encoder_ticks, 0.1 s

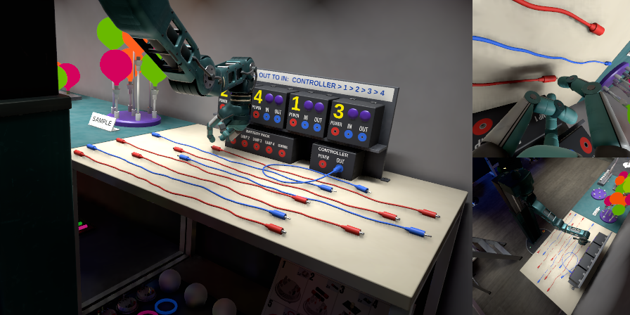R joints -9 48 50 -4 -100 -66, 634 153 38, 16 55 -82, 23 78 58, 32, tips 0 30 106, 19 11 153, -19 11 153. Torso joints 615. Base. Camera -373 -567 367, 80 52 -29, 56 -82 8
1950,2590,2621,1998,908,1298,32,0,30,106,19,11,153,-19,11,153,615,0,0,2048

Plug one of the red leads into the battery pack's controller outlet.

1950,2590,2599,1998,929,1300,33,0,29,106,19,11,153,-19,11,153,615,0,0,2048
